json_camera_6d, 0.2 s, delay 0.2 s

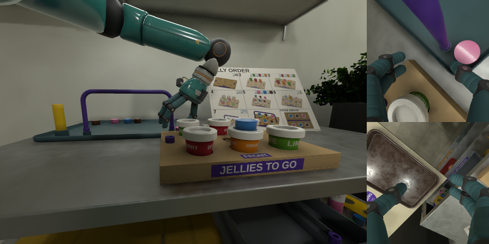R 372 -117 -17, 0 99 16, -74 -11 67, 67, tips 0 -43 145, 12 42 146, -12 42 147. L -27 6 411, -51 83 21, 63 19 76, 69, tips 0 44 145, 12 -43 147, -12 -43 147. Base. Head 43 9. Camera 122, 0 -99 -16
{"right": {"position": [0.372, -0.117, -0.017], "rotation": [-0.677, 0.120, -0.726, -0.736, -0.110, 0.668], "gripper": 0.067, "thumb": [0.000, -0.043, 0.145], "index": [0.012, 0.042, 0.146], "middle": [-0.012, 0.042, 0.147]}, "left": {"position": [-0.027, 0.006, 0.411], "rotation": [-0.589, -0.519, 0.620, 0.625, 0.193, 0.756], "gripper": 0.069, "thumb": [0.000, 0.044, 0.145], "index": [0.012, -0.043, 0.147], "middle": [-0.012, -0.043, 0.147]}, "base": [0.000, 0.000, 0.000], "head": [0.751, 0.164]}

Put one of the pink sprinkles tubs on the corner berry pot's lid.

{"right": {"position": [0.373, -0.117, -0.017], "rotation": [-0.677, 0.120, -0.726, -0.736, -0.110, 0.668], "gripper": 0.068, "thumb": [0.000, -0.043, 0.145], "index": [0.012, 0.042, 0.146], "middle": [-0.012, 0.043, 0.147]}, "left": {"position": [-0.030, 0.004, 0.427], "rotation": [-0.588, -0.520, 0.620, 0.627, 0.192, 0.755], "gripper": 0.070, "thumb": [0.000, 0.044, 0.145], "index": [0.012, -0.043, 0.147], "middle": [-0.012, -0.043, 0.147]}, "base": [0.000, 0.000, 0.000], "head": [0.750, 0.164]}
